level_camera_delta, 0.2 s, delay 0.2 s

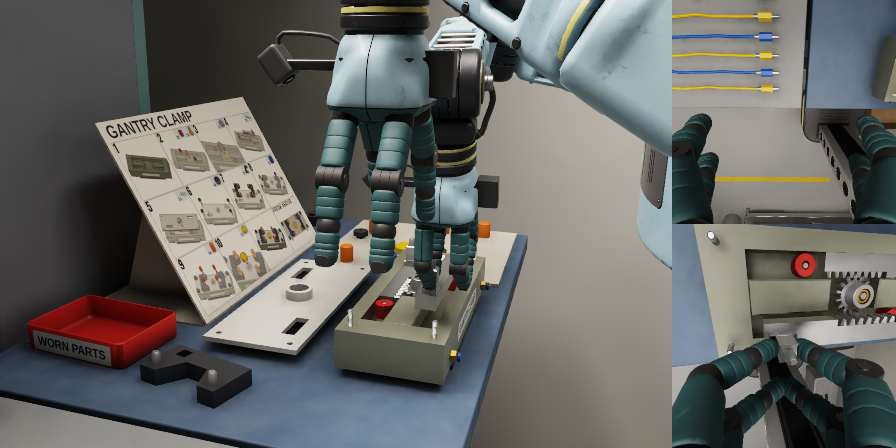R 125 260 732, 8 97 22, 32 -23 92, 9, tips 19 -11 130, 19 14 131, -19 4 130, -19 -5 130. L 33 132 484, 0 100 0, 33 0 94, 112, tips 19 66 131, 19 -66 131, -19 -66 131, -19 66 131. Base. Camera 370, 0 26 96, 100 0 0

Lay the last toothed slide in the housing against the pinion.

R502504502500499501491t500528483i500458468m500461465r500538466 L500500500500500500500 B500500500
